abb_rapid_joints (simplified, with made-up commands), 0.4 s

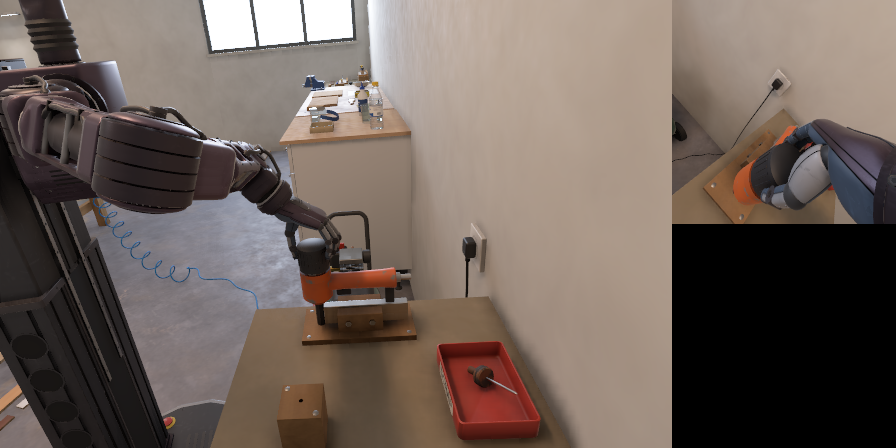R joints 87 55 -112 134 33 -73 95, 427 -146 173, -1 1 -100, 100 -2 -1, 48, tips 12 9 104, 18 69 105, 4 70 105, -11 65 102, -23 64 92. Torso joints 721. Base. Camera 398 -809 524, 11 90 -41, 98 -15 -9
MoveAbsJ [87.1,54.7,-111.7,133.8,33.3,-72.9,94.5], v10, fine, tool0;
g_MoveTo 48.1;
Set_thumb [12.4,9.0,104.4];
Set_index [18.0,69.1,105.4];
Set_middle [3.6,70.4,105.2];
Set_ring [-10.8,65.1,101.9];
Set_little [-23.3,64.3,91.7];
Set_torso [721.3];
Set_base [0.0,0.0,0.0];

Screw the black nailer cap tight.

MoveAbsJ [106.9,29.8,-134.9,128.0,54.8,-82.3,146.9], v300, fine, tool0;
g_MoveTo 33.2;
Set_thumb [13.3,42.6,95.7];
Set_index [16.8,49.3,102.0];
Set_middle [4.1,56.7,102.3];
Set_ring [-9.8,60.0,101.4];
Set_little [-23.2,64.1,91.7];
Set_base [-0.2,0.0,0.0];
